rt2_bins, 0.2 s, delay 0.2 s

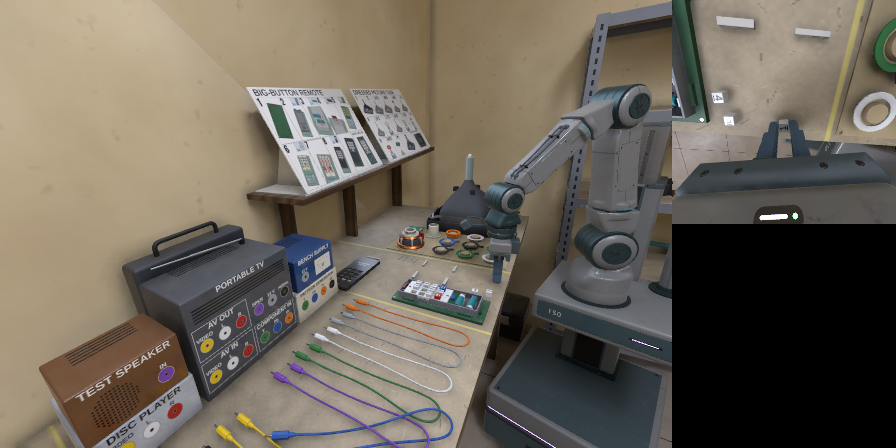R 356 -174 22, 0 0 -100, -92 -39 0, 16. Base. Camera 1153 122 479, -60 -73 -33, -75 66 -9

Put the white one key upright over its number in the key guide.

0 128 128 133 128 128 128 231 128 128 128
